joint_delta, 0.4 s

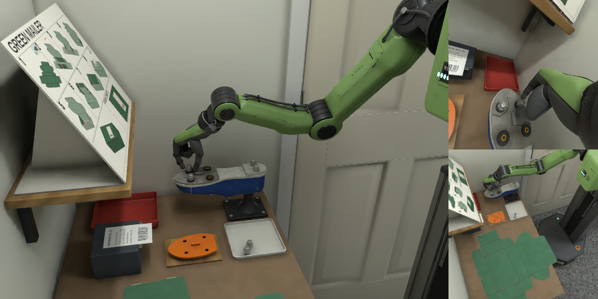R joints 21 24 89 -82 38, 573 -377 939, 0 0 -100, 75 -66 0, 12, tips 14 28 124, 15 66 125, 6 44 74, -10 40 65. Torso joints 794. Base. Camera 775 569 1494, -27 -84 -46, -95 31 0

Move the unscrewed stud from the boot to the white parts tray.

R499501500502501493t500503500i500493500m500500499r500500499 B500500500
